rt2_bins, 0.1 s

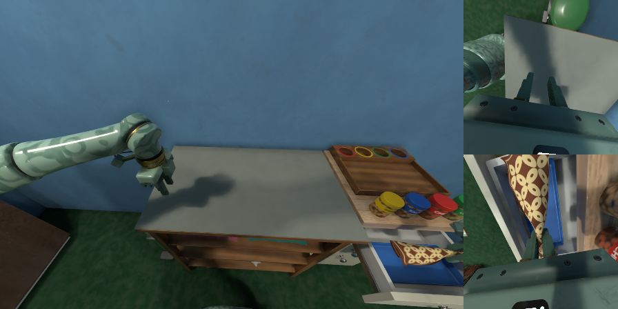R 319 -599 151, 1 0 -100, 100 1 1, 9. L 450 226 233, -1 -1 -100, 100 -3 -1, 30. Base. Camera 175 4 653, 72 4 -70, 5 -100 0

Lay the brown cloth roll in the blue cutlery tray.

0 128 126 127 128 128 128 244 128 128 128 128 128 128 186 128 128 128
